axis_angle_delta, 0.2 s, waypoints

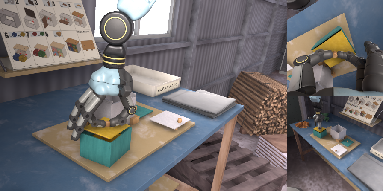R 671 338 903, 2 4 -100, 32 95 5, 9, tips 0 -18 157, 30 96 176, 0 14 159, -30 94 176. Camera 131 775 1246, 65 -69 -33, -70 -70 10

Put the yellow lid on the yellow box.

position: 0.1 -0.1 -0.4; rotation: -0.78 0.49 0.39 1.9; gripper: 0.0; thumb: 0.0 1.1 -0.6; index: 0.0 0.0 0.0; middle: 0.0 -1.9 -1.1; ring: 0.0 0.0 0.0
